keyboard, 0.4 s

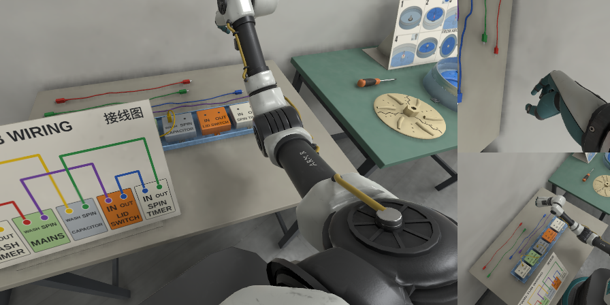R 25 329 741, 25 73 64, -92 -4 40, 12, tips 15 28 124, 15 67 125, 6 43 74, -10 41 66, -21 39 60. Base. Camera 557, 3 80 60, 100 -3 0

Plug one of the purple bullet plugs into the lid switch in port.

> d16 f32 s7 k1 e11 x1
